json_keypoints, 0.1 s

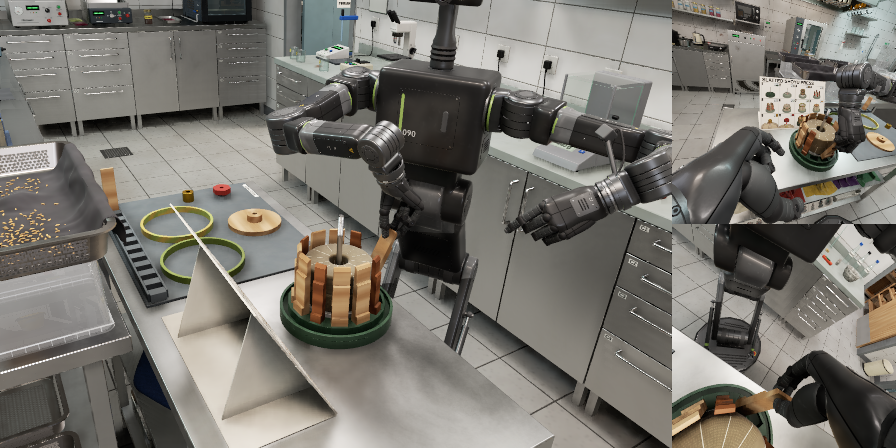R 399 45 186, 19 -12 -97, -83 51 -23, 4, tips 15 38 124, 24 55 126, 6 57 125, -10 43 56, -22 42 51. L 431 318 292, -35 -62 -70, -87 49 0, 43, tips 15 -7 124, 15 -86 125, 6 -44 74, -10 -40 66, -22 -39 59. Base. Camera 1432 389 741, -81 -37 -45, -44 90 5
{"right": {"points": [376.5, 59.8, 303.3, 408.9, 39.0, 189.0, 389.3, 51.1, 183.7], "thumb": [15.1, 37.7, 124.2], "index": [23.9, 55.3, 126.0], "middle": [6.0, 57.4, 124.7], "ring": [-10.0, 42.6, 56.0], "little": [-21.8, 41.6, 50.7]}, "left": {"points": [473.3, 391.9, 376.6, 403.9, 333.3, 292.1, 458.9, 302.2, 292.1], "thumb": [15.1, -6.8, 124.0], "index": [15.1, -86.2, 125.3], "middle": [6.2, -43.6, 74.1], "ring": [-10.0, -40.3, 65.7], "little": [-21.6, -38.9, 59.4]}, "base": [0.0, 0.0, 0.000]}

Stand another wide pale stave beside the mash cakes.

{"right": {"points": [376.8, 62.5, 298.3, 406.5, 40.9, 183.6, 390.5, 52.0, 179.1], "thumb": [18.0, 58.6, 115.6], "index": [21.0, 42.5, 121.1], "middle": [5.5, 48.3, 120.4], "ring": [-10.5, 42.1, 56.6], "little": [-21.4, 41.6, 50.7]}, "left": {"points": [473.2, 391.6, 376.8, 403.9, 333.0, 292.2, 458.5, 302.1, 292.2], "thumb": [15.1, -6.9, 124.0], "index": [15.2, -86.1, 125.3], "middle": [6.2, -43.6, 74.2], "ring": [-10.0, -40.3, 65.5], "little": [-21.4, -38.9, 59.5]}}
